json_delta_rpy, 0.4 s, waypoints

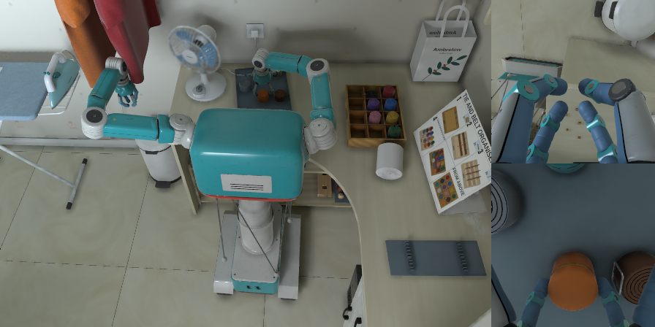R 535 -2 49, 12 3 -99, -58 -81 -9, 126, tips 0 -105 99, 104 0 100, 0 43 124, -43 0 124. L 279 558 198, -1 1 -100, 60 80 0, 20, tips 0 17 123, 17 0 123, 0 -17 123, -17 0 123. Base. Camera -1026 -188 1621, 57 11 -81, 10 -99 -7

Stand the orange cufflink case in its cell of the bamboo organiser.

{"right": {"position": {"x": 0.1, "y": -0.4, "z": 7.4}, "grip": 0.94, "thumb": {"thumb_x": 0.0, "thumb_y": -0.3, "thumb_z": -0.1}, "index": {"index_x": 1.3, "index_y": 0.0, "index_z": -1.5}, "middle": {"middle_x": 0.0, "middle_y": -9.7, "middle_z": -1.1}, "ring": {"ring_x": 7.5, "ring_y": 0.0, "ring_z": -0.2}}, "left": {"position": {"x": -0.2, "y": -0.1, "z": 0.1}, "index": {"index_x": -0.1, "index_y": 0.0, "index_z": 0.0}, "middle": {"middle_x": 0.0, "middle_y": 0.1, "middle_z": 0.0}, "ring": {"ring_x": 0.6, "ring_y": 0.0, "ring_z": 0.0}}}
